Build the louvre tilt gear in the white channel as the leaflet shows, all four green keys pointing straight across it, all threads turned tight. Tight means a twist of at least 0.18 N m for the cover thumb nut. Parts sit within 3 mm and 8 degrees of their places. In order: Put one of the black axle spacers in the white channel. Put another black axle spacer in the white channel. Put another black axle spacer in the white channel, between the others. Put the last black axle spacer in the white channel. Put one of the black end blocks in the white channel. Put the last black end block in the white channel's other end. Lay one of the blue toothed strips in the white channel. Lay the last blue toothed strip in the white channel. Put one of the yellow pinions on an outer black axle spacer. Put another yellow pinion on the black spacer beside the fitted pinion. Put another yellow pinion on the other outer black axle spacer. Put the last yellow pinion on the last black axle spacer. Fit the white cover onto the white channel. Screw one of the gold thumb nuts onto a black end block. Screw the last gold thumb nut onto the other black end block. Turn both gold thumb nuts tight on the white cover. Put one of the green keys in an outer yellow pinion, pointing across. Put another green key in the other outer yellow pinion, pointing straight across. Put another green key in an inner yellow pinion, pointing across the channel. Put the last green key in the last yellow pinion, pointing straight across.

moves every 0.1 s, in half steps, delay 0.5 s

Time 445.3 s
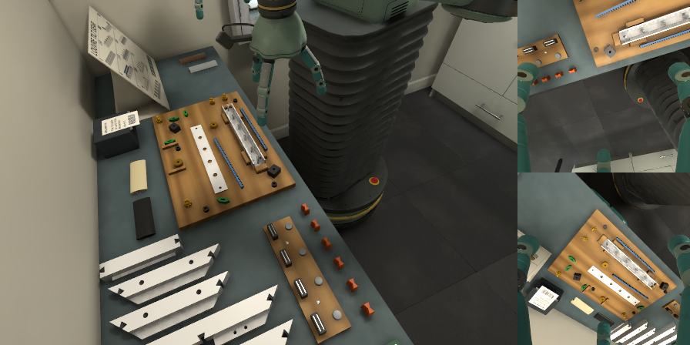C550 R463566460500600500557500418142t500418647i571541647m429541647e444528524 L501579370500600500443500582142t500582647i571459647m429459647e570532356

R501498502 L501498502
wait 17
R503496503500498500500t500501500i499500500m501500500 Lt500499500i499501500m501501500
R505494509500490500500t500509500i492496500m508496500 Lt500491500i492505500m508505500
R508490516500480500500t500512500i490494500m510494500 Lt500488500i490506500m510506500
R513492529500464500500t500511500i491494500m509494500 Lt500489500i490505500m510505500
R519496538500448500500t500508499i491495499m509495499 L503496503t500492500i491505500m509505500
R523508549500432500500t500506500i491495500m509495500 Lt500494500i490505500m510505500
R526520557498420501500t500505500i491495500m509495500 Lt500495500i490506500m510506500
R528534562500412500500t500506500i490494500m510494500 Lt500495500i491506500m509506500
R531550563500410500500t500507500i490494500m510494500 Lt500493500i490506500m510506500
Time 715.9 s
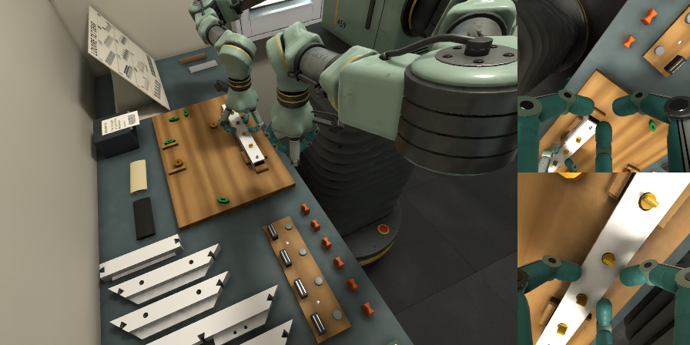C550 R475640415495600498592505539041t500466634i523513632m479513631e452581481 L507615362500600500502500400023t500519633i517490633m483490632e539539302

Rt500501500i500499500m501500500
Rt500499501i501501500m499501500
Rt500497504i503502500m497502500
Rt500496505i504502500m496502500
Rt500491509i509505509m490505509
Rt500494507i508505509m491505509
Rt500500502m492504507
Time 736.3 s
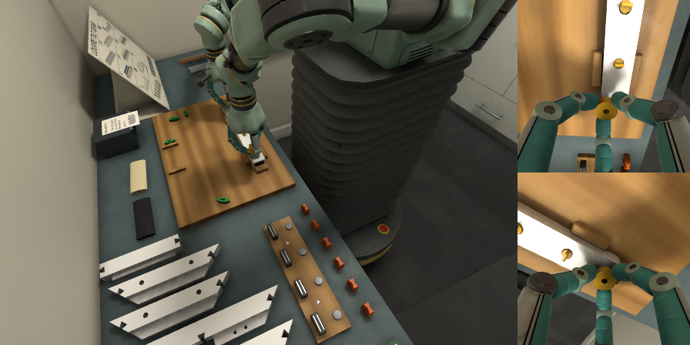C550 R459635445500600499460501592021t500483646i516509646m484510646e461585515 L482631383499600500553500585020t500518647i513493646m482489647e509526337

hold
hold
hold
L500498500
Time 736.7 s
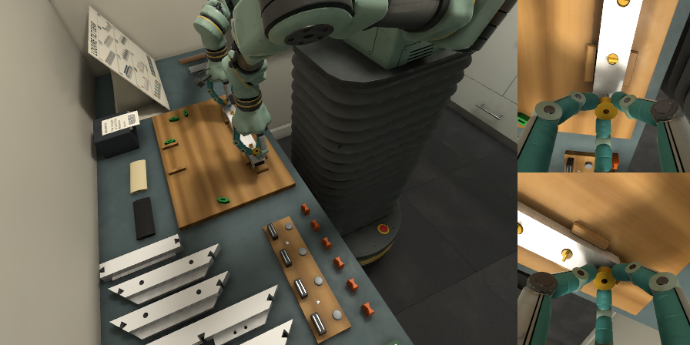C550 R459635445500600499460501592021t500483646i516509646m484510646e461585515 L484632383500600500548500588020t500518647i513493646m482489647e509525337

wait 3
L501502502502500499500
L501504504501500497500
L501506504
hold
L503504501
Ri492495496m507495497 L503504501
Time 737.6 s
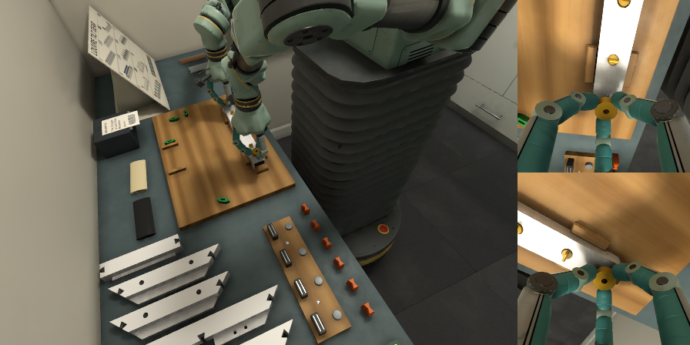C550 R459635445500600499460501592021t500483646i516509646m484510646e461585515 L484632383500600500548500588020t500518647i513493646m482489647e508526337

L502508499
L502508499
hold
hold
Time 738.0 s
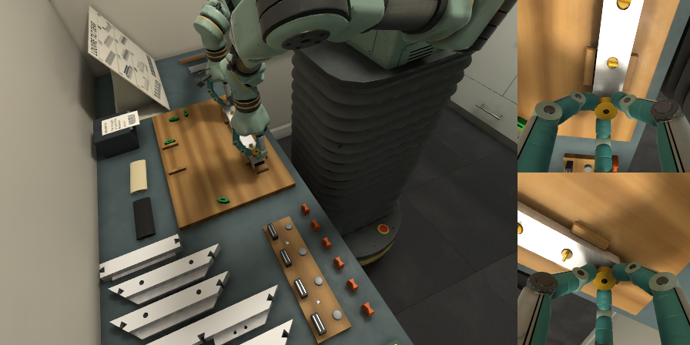C550 R459635445500600499460501592021t500483646i516509646m484510646e461585515 L484633384502600500548499588020t500518647i513493646m482489647e508527338

Lt500494498i493502497m509506496
Lt500495498i495501498m508505496
hold
hold
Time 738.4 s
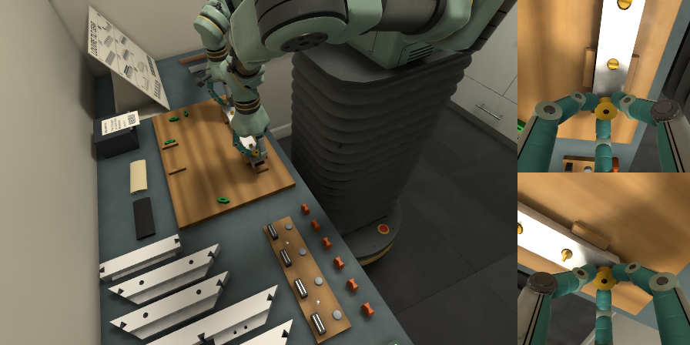C550 R459635445500600499460501592021t500483646i516509646m484510646e461585515 L484634384502600500548499588020t500518647i513493646m482489647e507528338

R502498499500526500500t500508497i490494495m509494496 L503498501500526500500i493503497m510507495
R502498499500556500500t500508496m510494495 L503498503500556500500t500494497
R500498500500594500500 L505498502500592500500m511507495
R500498500500620500500 L506498504500618500500
R500498500498636501500e494480502 L508498503500634500500t500493498i493504497m512506495
R501498502498644501500 L508498503500642500500t500494498i494504497m511505495
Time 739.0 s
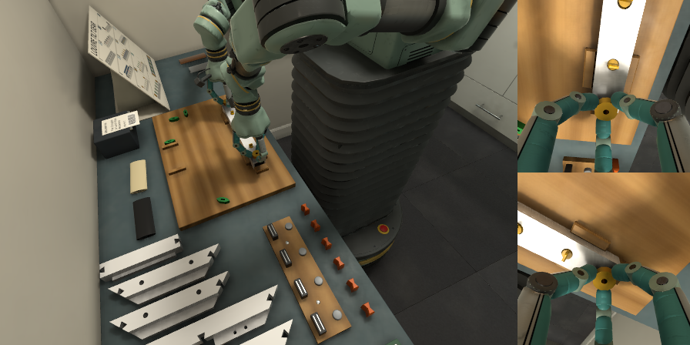C550 R459635445500600499461501592021t500483646i516509646m484510646e461585515 L484635384502600500549499587020t500518647i512492646m482489647e507528338

R501498502500646500500 L510498503500644500500m512505495
R501498502500648500500 L509498501500644500500t499493497i493504496m513506494
R501498502500648500500 L508498499500644500500t499492497i492505496m514507494
R501498502500648500500 L508498499500646500500t499492496i490506495m515508493
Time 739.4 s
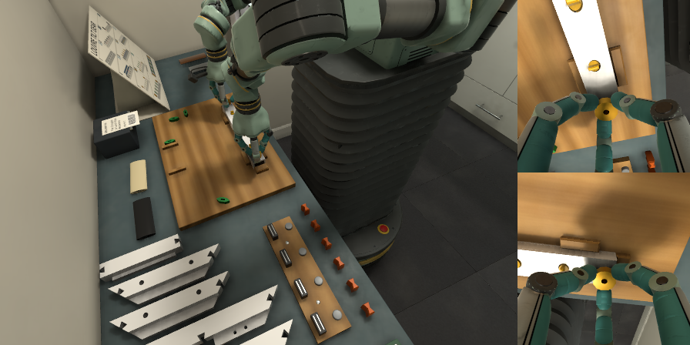C550 R459635445500600499510501600020t500483646i516509646m484510646e460583515 L484635384502600499584499554020t500518646i512492646m481490647e507531336

R501498504500646500500e492482497 L507498497500646500500t499493497i492505496m513506495e510542470
R501498504500646500500 L507498497500646500500t499494497i494504497m512505495
R503498503500648500500 L507498495500646500500t499494497
R503498503500648500500 L507498495498646501500i494503497m511505495
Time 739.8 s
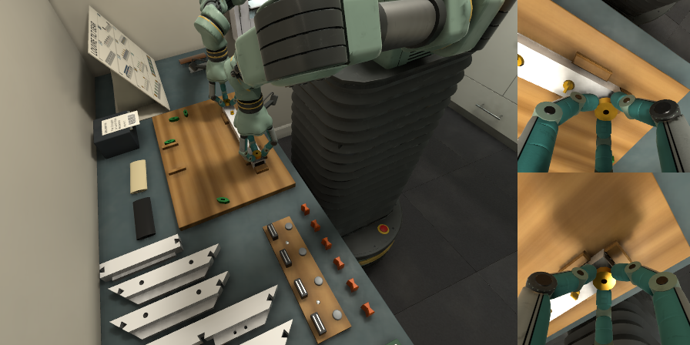C550 R459635445499600499571501570020t500483646i516509646m484509646e459579516 L485635384501600498599499488020t500517647i512492646m482489647e508536332

R503498503500648500500 L504498494498646501500t499494498m512506495
R503498503500648500500 L504498494500644500500t499493497i493504496m513507494
R505498502500648500500 L502498495500644500500t499494498i494503497m512506495
R505498502500646500500 L502498493500646500500
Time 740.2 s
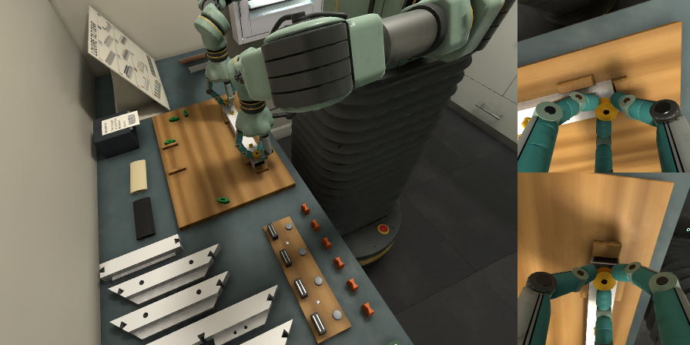C550 R459635445499600500599501488020t500483646i516509646m484510646e458575515 L486635384499600499553499415019t500518647i512492646m482489647e510542328

R504498500500646500500e495486493 L500498494501646502500t499493497i493504496m513506494
R504498500500646500500 L498498494501646502500t499492497i492505496m514506494
R504498500499648498500 L499500496500646500500t499491496i490505495m515507493
R504498500499648498500 L497498497498646501500t499491496
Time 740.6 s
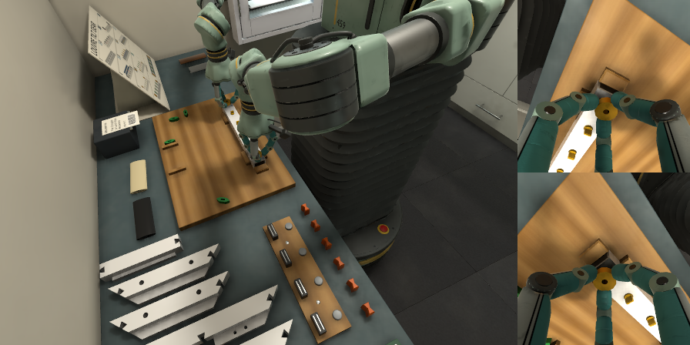C550 R459635445499600501559501419020t500483646i516509646m484510646e457571515 L486635383498600499476499403019t500518647i512492646m482489647e512547325

R504498499500648500500 L497498497498646501500t499492496
R504498499500648500500 L496498500501646502500t499493497i492504496m513506494
R504498499500648500500 L496498500500646500500t499493497
R504498499500648500500t500507497i488495494m508493495 L496498501500644500500t499493497
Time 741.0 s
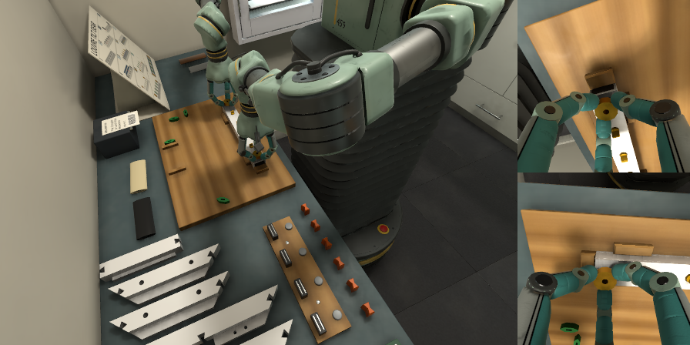C550 R459635445500600501483501401020t500483646i516509646m484510646e456568514 L486635382498600501414499449019t500517647i512493646m482489647e514552321

R501498497500648500500t500506498i489495495m507493496 L497498503500644500500t499492496i491505495m514507493e503542501
R501498497500644500500t500504498i491497496m505495497 L497498503501642502500t499492496
R501498497500628500500t500506498i490496496m506495497 L499498503501628502500t499492496
R502498499500608500500t500507497i490496495m508495496 L499498503500608500500t499492497
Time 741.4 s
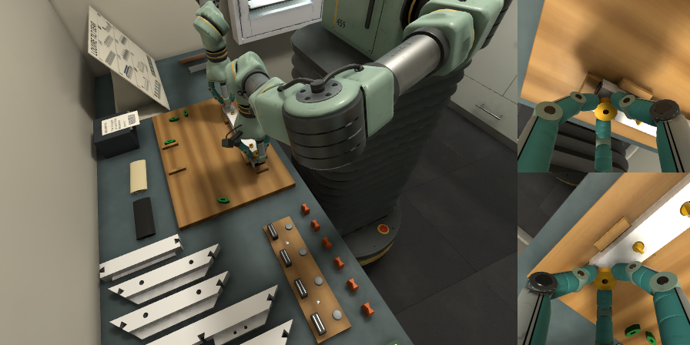C550 R459635445501600501423501436020t500483646i517509646m484510646e455564514 L485635382499600502401499516019t500517647i512492646m482489647e515557320

R502498499498572501500 L501498502500572500500
Ri490495495
hold
hold
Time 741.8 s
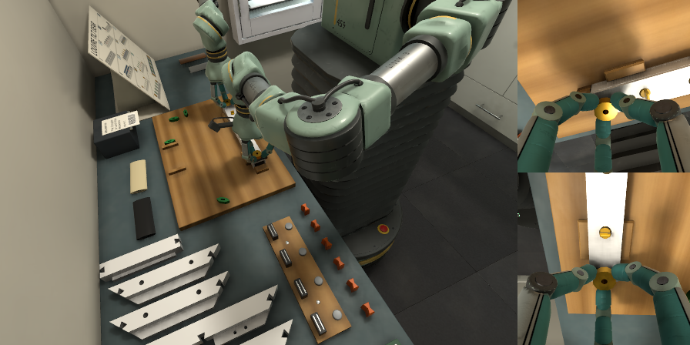C550 R459635445501600500401501511020t500483646i516509646m484509646e455561514 L484635383501600502442499581019t500517646i512492646m482489647e516563320

hold
hold
Rt500505498i493496497m507496497 Lt499494498i493503497m511506496
Rt500502499i497499499m502499499 Lt500498499i498501499m504502499
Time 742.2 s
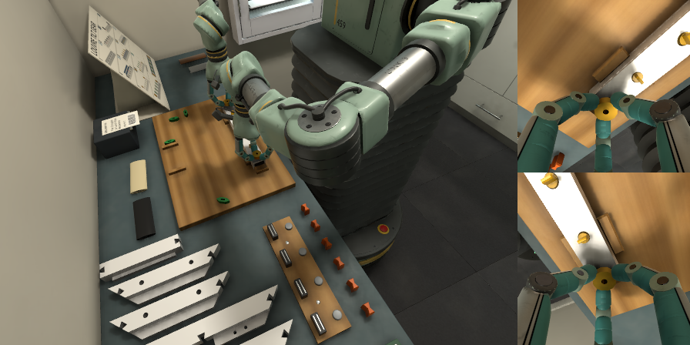C550 R459635445501600499417501556020t500483646i516509646m484509646e455559514 L484635383502600502486499599019t500517647i512493646m482489647e516566321

Rt500499500i501500500m499500500 Lt500501500i501500500m499500500
Rt500498500i502501500m498501500 Lt500502500i502499500m498499500
Rt500497500i503502500m497501500 Lt500503500i503498500m497498500
Rt500496500i503502500m496502500 Lt500504500i503498500m497498500
Rm497502500 Lt500505500i507496500m496498500
Rt500497500 Lm499500499
Rt500498500i501501500
Rt500498500i501501500 Lm501501500
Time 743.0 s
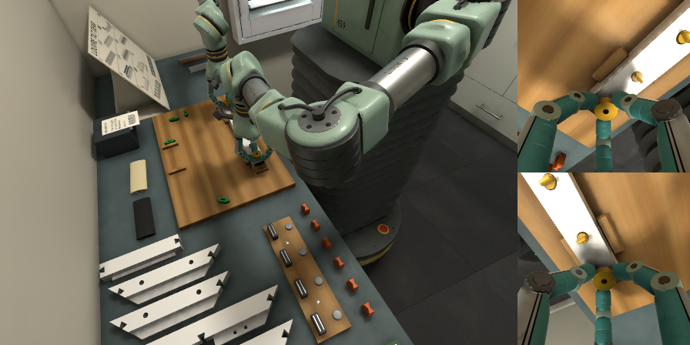C550 R459635445501600499418501557024t500481646i518509646m482510646e455559514 L484635383502600502487499599023t500519647i514492646m481488647e516566321

R502496499500496500500 L502498499500496500500
R502496499502474499500 L504498500500472500500
R502496499502446499500e499512498 L506498500500444500500
R502498499500410500500 L506496500500408500500
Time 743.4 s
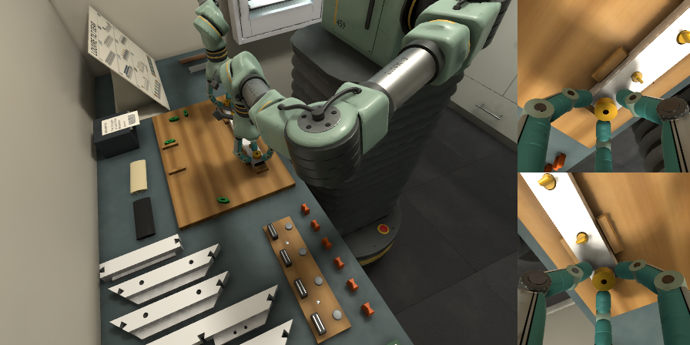C550 R459635445501600499418501557031t500477646i520511646m479512646e455559514 L484635383502600502487499599033t500524647i519489646m477486647e516566321

R502498499500382500500 L506496500500380500500
R503498501500366500500 L506496500500362500500
R503496501501358502500 L507496502500354500500
R502498499500356500500 L507498502500350500500
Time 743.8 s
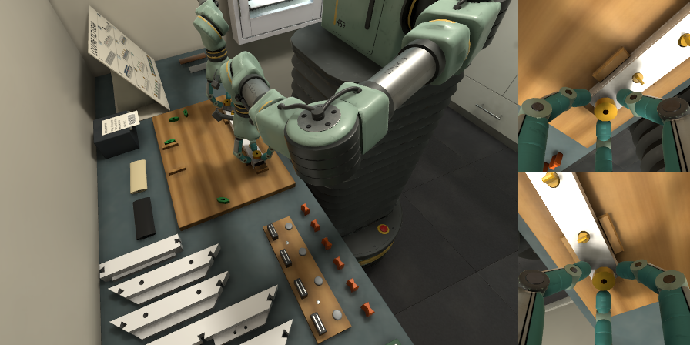C550 R459635445501600499414501551033t500475646i521512646m479512646e455559514 L484635383502600502480499598034t500525647i521487646m478487647e516566321

R502496499500354500500 L506498500500350500500
R502498499500354500500 L504498500500350500500
R502498499500354500500e503528497 L504498500500350500500
R504498499501354502500 L502496499500348500500
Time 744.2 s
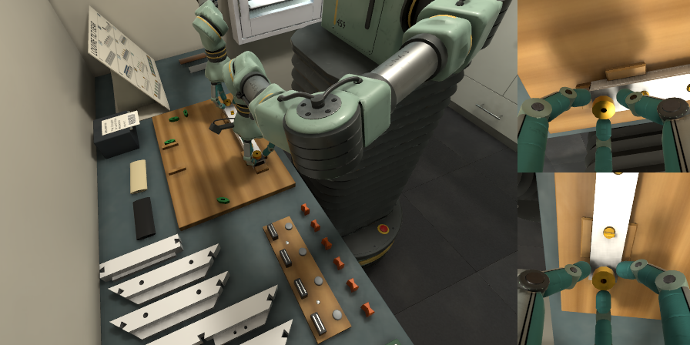C550 R459635445501600500400501491033t500475646i521512646m479512646e455562514 L485635383501600502426499567034t500525647i521487646m478487647e515562320

R504498500501354502500 L502496499500348500500
R504496499501354502500 L502496499500348500500
R502496499500354500500 L502498499500350500500e490476514
R502498499502354499500 L502498499500350500500
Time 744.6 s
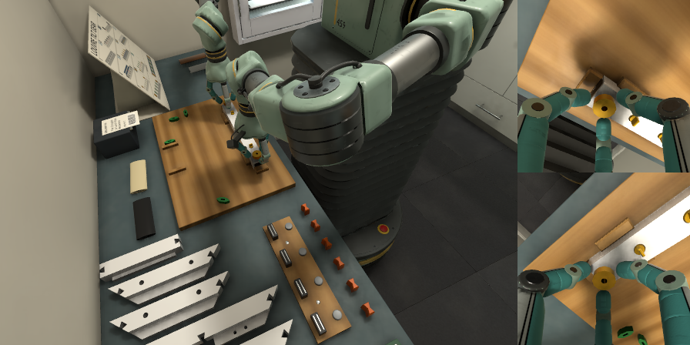C550 R459635445501600501429501430033t500475646i521512646m479512646e455564514 L485635383499600502400499502034t500525647i521487646m478487647e514556321

R502498499502354499500 L502498499500350500500
R502496499500354500500 L502496499500350500500
R503496501500354500500 L503496501500350500500
R503496501500354500500 L503498501500350500500
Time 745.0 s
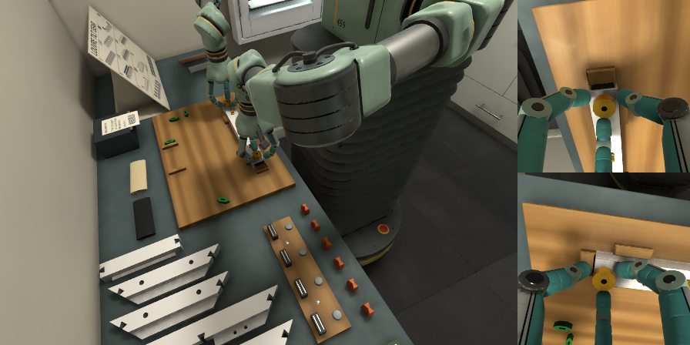C550 R459635445500600501511501401033t500475646i521512646m479512646e456568514 L485635383498600500439499421034t500525647i521487646m478487647e513550323

R504498500501352502500 L502498499500350500500
R504498499501352502500e510532503 L502498499500350500500
R504498499500354500500 L502498499500348500500
R502498499500354500500 L502498499500348500500
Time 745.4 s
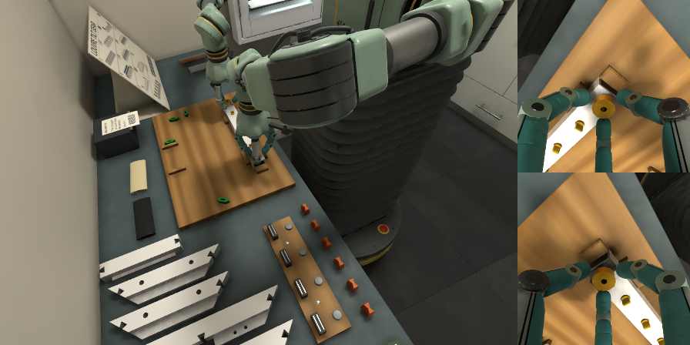C550 R459635445499600501579501439033t500475646i521512646m479512646e456572514 L485635383498600499516499401034t500525647i521487646m478487647e511546326

R502498499500354500500 L504498499500350500500
R502498499500354500500 L504498499500350500500e496474517
R502496499500356500500 L502496499500350500500
R502496499500372500500 L501498497500350500500e500492504
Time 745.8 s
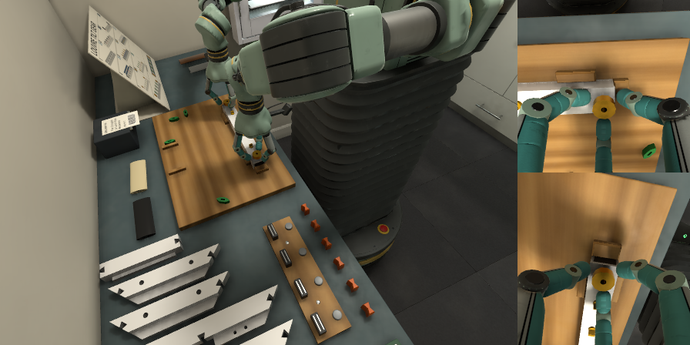C550 R459635445499600500599501515033t500475646i521512646m479512646e458575515 L485635383500600498583499445034t500525647i521487646m478487647e509540329

R502496499500394500500 L501498497500352500500e501494502
R502498499501430502500 L504498499501368502500
R504498499501462502500 L504498499500390500500
L504496499500428500500
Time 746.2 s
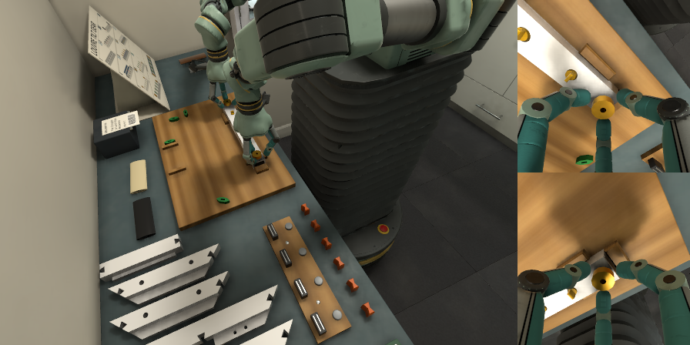C550 R459635445499600499559501581033t500475646i521512646m479512646e459579516 L485635383502600499597498524034t500525647i521487646m478487647e508534333

L502498499500460500500
hold
L502498499
hold
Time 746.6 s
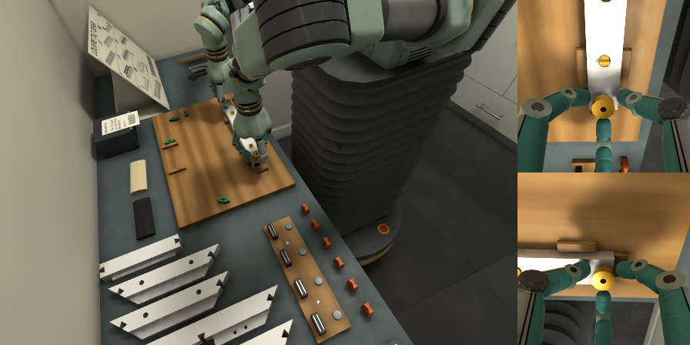C550 R459635445500600499508501600033t500475646i521512646m479512646e460582516 L485635383502600500552499585034t500525647i521487646m478487647e508532334

hold
Rt500504500i497499500m503499500 Lt500495500i497502501m504503500
Rt500505500i496498500 Lt500494500m505503500
Rt500505500 Lt500494500i496503500m505503500
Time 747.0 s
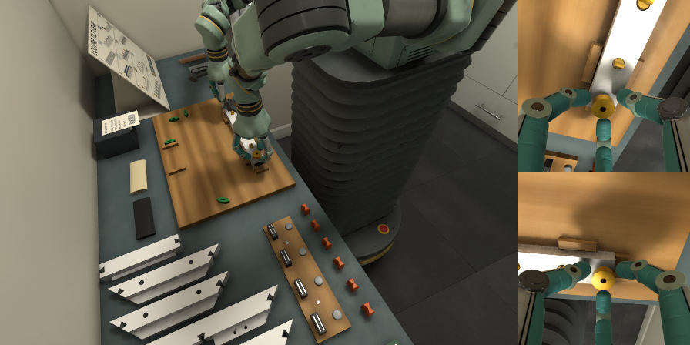C550 R459635445499600499504501600033t500475646i521512646m479512646e460583515 L485635383502600501530499595034t500525647i521487646m478487647e508530336

Rt500505500i496498500m503498500 Lt500494500i495503500m505503500
Rt500501500i496498500m503498500 Lt500494500i495503500m505503500
Rt500499500m503498501 Lt500499499i497501499m501500499
Ri501500500m503498500 Lt500496498i495503497m506503497
Rm501499500 Lt500492496i491505495m510506495
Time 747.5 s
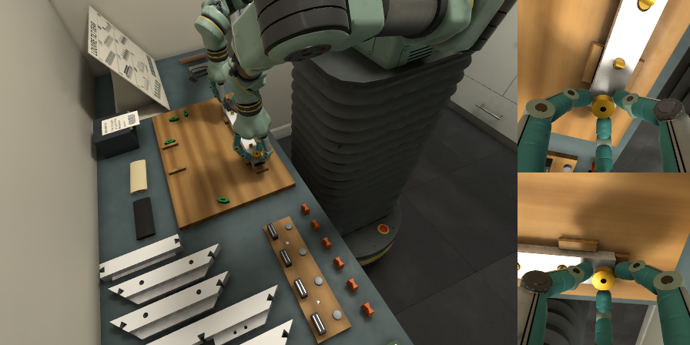C550 R459635445499600499504501600029t500478647i519511646m480511646e460583515 L485635383502600501530499595028t500521647i520488647m481489647e508530336

Rt500505498i495497498m504498498
Rt500508497i491495496m508496496 Lt500493497i492505496
R502498499500504500500t500505499i494497498m504498498 L504498499500506500500m509505496
R502496499500526500500t500505498i494497497m505497497 L502498499500528500500
R502496499500554500500t500506498i493496497m506496497 L502498499500558500500
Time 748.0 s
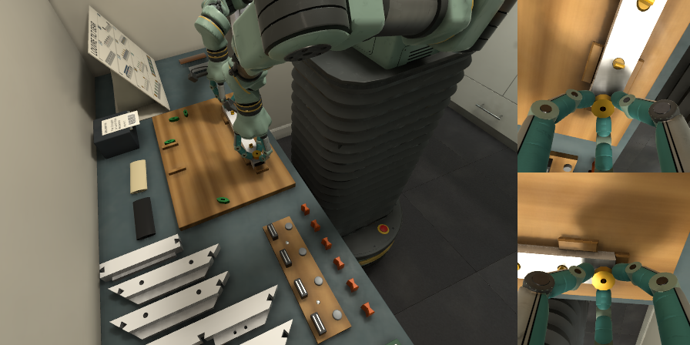C550 R459635445499600499504501600024t500479647i516510647m484509647e460583515 L485635383502600501530499595022t500518647i517490647m483490647e508529336

R502496499500590500500i492496496m507496496e496490501 L502498499500594500500
R502496499500616500500m507496497 L504498499501620502500
R502498499500634500500i492496497 L504498499501638502500
R502496499500640500500 L503498501501646502500
R502496499498644501500 L503498501500650500500
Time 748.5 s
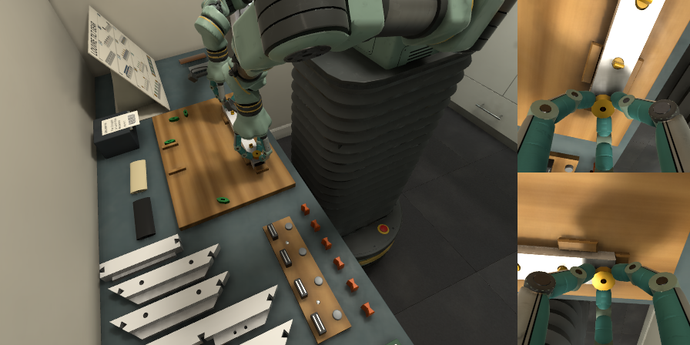C550 R459635445500600499507501600021t500481647i516509646m484509646e460583515 L485635383502600501534499594020t500517647i516490647m484491647e508530335

R502496499500644500500 L503498501500650500500
R502498499500646500500i492498496m507494496 L503498501500652500500t500492496i492506495m511504495e507540478
R502498499500646500500 L503498501500652500500t500491496i491507495m512505494
R502498499500646500500i491498496m507493496 L504498500500652500500m513505494
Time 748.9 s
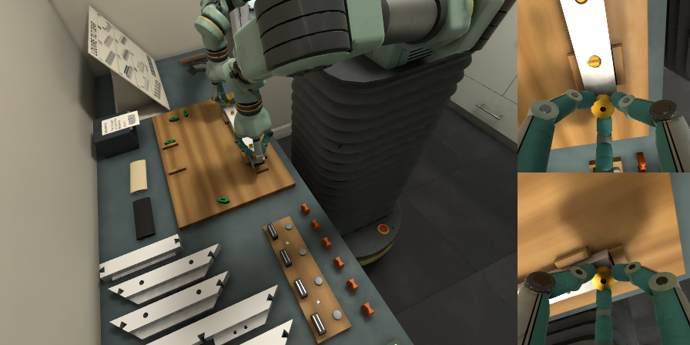C550 R459635445499600499558501581021t500481647i516509646m485509646e459580515 L485635383502600500580499560020t500517647i516490647m484491647e509534333

R502496499500644500500t500507497i490497496m508493495e493482494 L503498501500650500500i490508495
R502496499500644500500i489496495m509492495 L503496501500650500500
R502496499500644500500t500505498i491498497m506494497 L503498501501650502500
R502496499500646500500m507494496 L503498501501652502500
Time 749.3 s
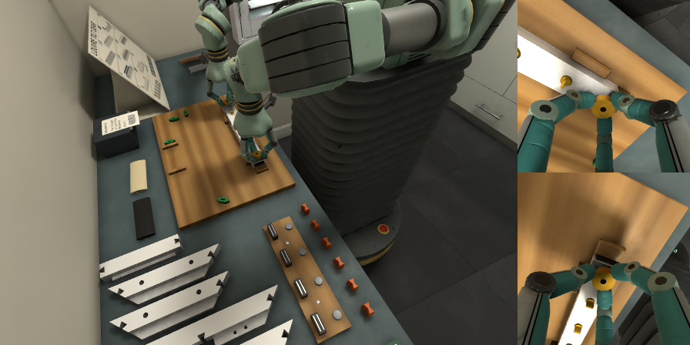C550 R459635445499600500599501516021t500481646i516508646m485510646e458576515 L485635383501600498599499483020t500517647i516490646m483491647e509539330

R502496499500646500500 L504498500500652500500e512542481
R502498499500646500500 L504498499500652500500
R502498499500644500500 L504498499500650500500
R502496499500644500500t500506497i490497495m508492495 L504498499500650500500
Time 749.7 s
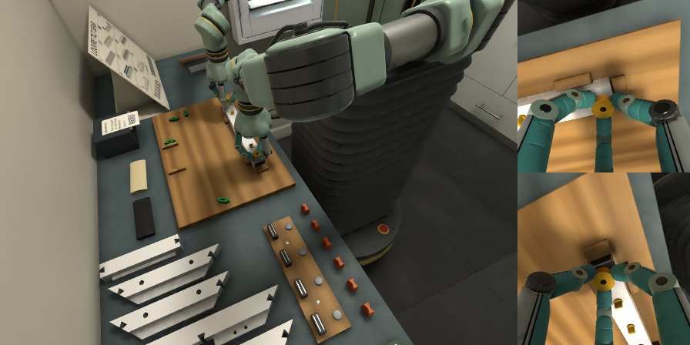C550 R459635445499600501581501441020t500482646i515509646m484510646e457572515 L485635383500600498554499416020t500517647i516491646m484491647e510545327

R503496501500646500500t500507497i488497495m509492495e497484497 L504496499500650500500
R503498501500646500500m510492494 L504498499500652500500
R503496501500646500500t500507497i488496495 L504498499501652502500
R503496501500644500500 L504498499501652502500
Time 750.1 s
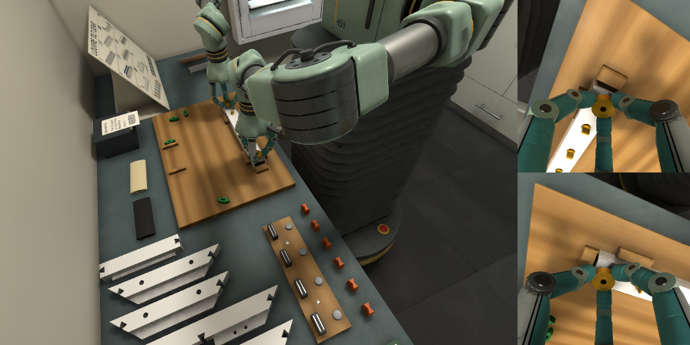C550 R459635445500600501514501401021t500482646i515509646m484510646e456568514 L485635383498600499475499403020t500517647i516491647m484491647e512551324

R503496501500644500500 L504498499501650502500
R501496502500644500500 L502498499498650501500
R503496501500642500500 L502498499498650501500e507542497
R503496501500628500500e499490496 L502498499498652501500
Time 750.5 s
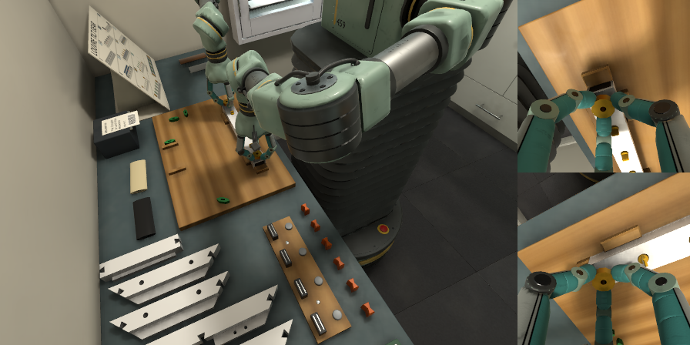C550 R459635445501600501448501415020t500482646i515509646m484509646e455565514 L485635383498600501417499444020t500517647i516491647m484491647e514556321

R503498501500606500500 L501498497500648500500t500492496i491505495m510505495
R503496501500572500500 L501498497500632500500t500491496i490506495m511505495
L502496499500610500500i489506494m512506494
L502496499500574500500t500492496i491506495m510505495
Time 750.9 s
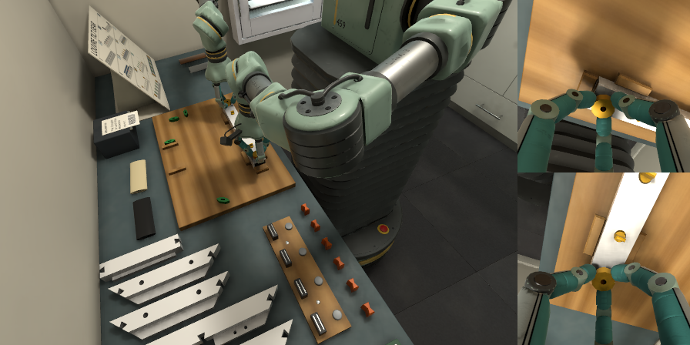C550 R459635445501600500401501487020t500482646i515509646m484509646e455562514 L485635383499600502406499533020t500517647i516491647m484491647e515562320

Lt500492497i492505496m509504496
Lt500493497i493505497
hold
Ri488498495
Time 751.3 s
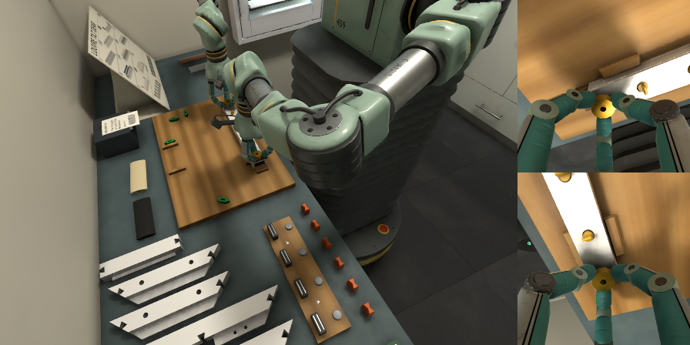C550 R459635445501600499412501547020t500482646i515509646m484509646e455560514 L485635383501600502458499591020t500517647i516491646m484491647e516568320

hold
hold
hold
hold
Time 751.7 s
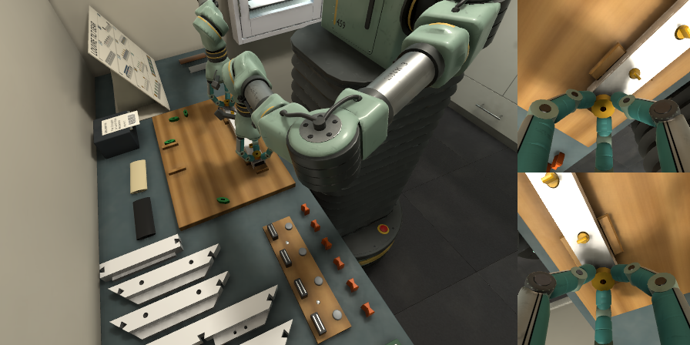C550 R459635445501600499415501553020t500482646i515509646m484509646e455560514 L485635383502600501488499599020t500517647i516491646m484491647e516569321

hold
hold
Rt500504499i494499498m505496498 Lt500496498i496503498m504502498
Rt500501500i499500500m501500500 Lt500499500i499500500m501500500
Rt500499500i501501500m499501500 Lt500502500i501499500m499499500
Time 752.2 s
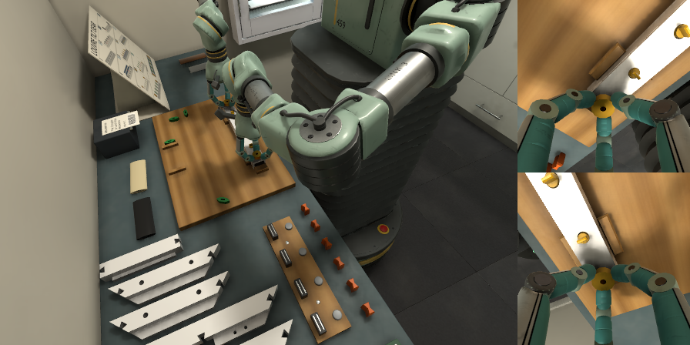C550 R459635445501600499415501553020t500482646i515509646m484509646e455560514 L485635383502600501489499599020t500517647i517491647m484491647e516569321

Rt500497500i502502500m498501500 Lt500503500i503499500m498499500
Rt500496499i503502499m497501499 Lt500504500i504498500m497498500
Rt500495500i505503500m496502500 Lt500506500i505497500m495497500
Rt500497500 Li503498500m496498500
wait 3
R502498499500486500500 L504496499500486500500
R502498499500460500500 L504496499500460500500
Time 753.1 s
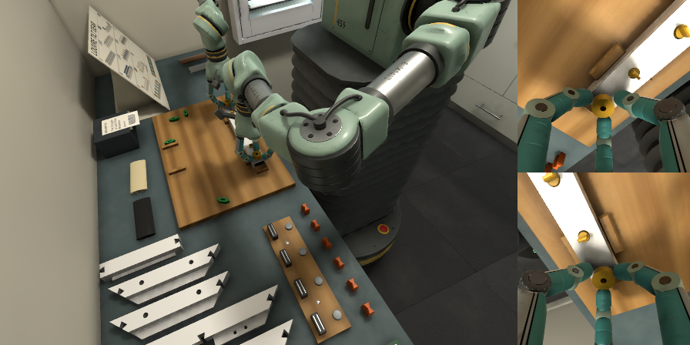C550 R459635445501600499415501553029t500477646i519511646m481511646e455560514 L485635383502600501489499599030t500523647i521489647m480489647e516569321

R502498499500426500500 L504496499501426502500
R504498499500394500500 L502498499501394502500
R504496499500372500500 L503498501500372500500
R504496499501360502500 L503498501500360500500
R502498499501356502500 L504498500500354500500
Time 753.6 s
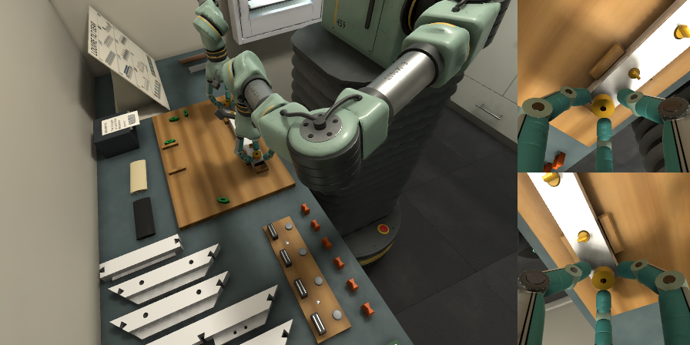C550 R459635445501600499415501552033t500475647i522513647m479512646e455560514 L485635383502600501488499599035t500525647i522488647m478488647e516569321

R502498499500354500500e502524499 L504498499500352500500
R502498499500352500500 L502498499500352500500
R504498499500352500500 L502496499500352500500
R502496499500352500500 L503498501500352500500
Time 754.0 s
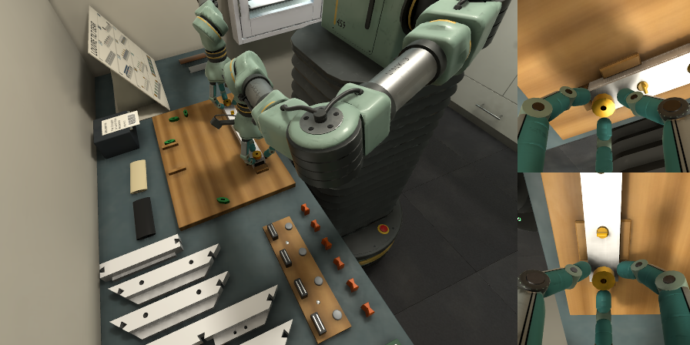C550 R459635445502600499400502506033t500475647i522513647m479512646e455562514 L485635383500600502442499582035t500525647i522488647m478488647e516566320

R503496501501354502500 L503496501501352502500e495474508
R502496499501354502500 L503498501501352502500
R504498500501354502500 L502498499500352500500
R504498499502352499500e504528499 L504498499500352500500
